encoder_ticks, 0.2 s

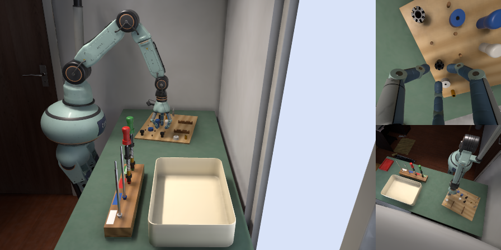R joints -1 37 117 0 22 -29, 429 5 85, 0 0 -100, 87 50 0, 40, tips 0 -28 146, 24 14 146, -24 14 146. Torso joints 319. Base. Camera 528 -1519 776, 3 91 -41, 100 -2 3
2041,2470,3382,2045,2295,1717,40,0,-28,146,24,14,146,-24,14,146,319,0,0,2048

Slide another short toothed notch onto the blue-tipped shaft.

2037,2490,3381,2037,2271,1723,24,0,-19,143,13,8,142,-12,7,141,319,0,0,2048
